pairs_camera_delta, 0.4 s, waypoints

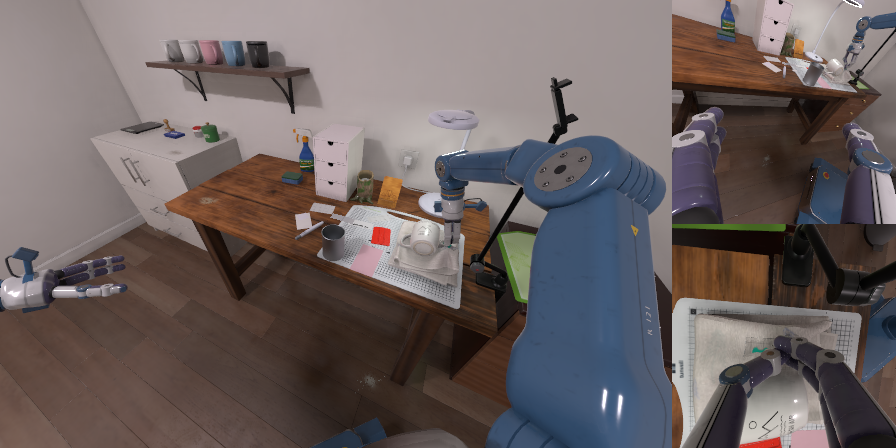R 355 50 701, 21 86 46, -32 51 -80, 0, tips 0 0 144, 12 -3 144, -12 6 148. L -496 115 513, 72 -9 68, 68 22 -70, 126, tips 0 75 145, 12 -74 147, -12 -74 147. Camera 583, 1 -77 -64

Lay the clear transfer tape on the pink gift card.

R: position x=-4 y=-8 z=-6 rotation rx=+2.5 ry=+11.6 rz=+6.0 thumb thumb_x=+0 thumb_y=+18 thumb_z=-11 index index_x=+0 index_y=-11 index_z=-6 middle middle_x=+0 middle_y=-20 middle_z=-10 | L: position x=-1 y=-1 z=+0 rotation rx=-0.1 ry=+0.2 rz=+0.2
